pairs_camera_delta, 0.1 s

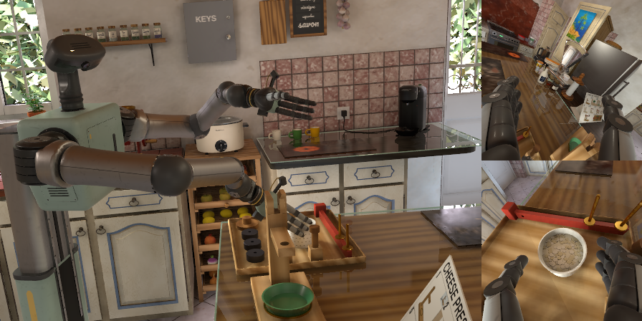R 166 188 1531, 74 50 44, 38 22 -90, 111, tips 0 -65 145, 23 63 147, 0 64 147, -23 64 147. L 169 -170 1448, 76 18 -62, -59 -21 -78, 126, tips 0 76 145, 23 -74 147, 0 -74 147, -23 -74 147. Base. Camera 675, -7 -96 -26

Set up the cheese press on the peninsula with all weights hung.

R: position x=+13 y=+11 z=+7 rotation rx=+0.1 ry=+0.1 rz=-0.2 grip=-3 thumb thumb_x=+0 thumb_y=+2 thumb_z=+0 index index_x=+0 index_y=+1 index_z=+0 middle middle_x=+0 middle_y=+0 middle_z=-1 ring ring_x=+0 ring_y=+0 ring_z=-1 | L: position x=+0 y=+0 z=+0 rotation rx=+0.1 ry=+0.0 rz=+0.0 | base forward=+0 left=+0 turn_left=+0.0
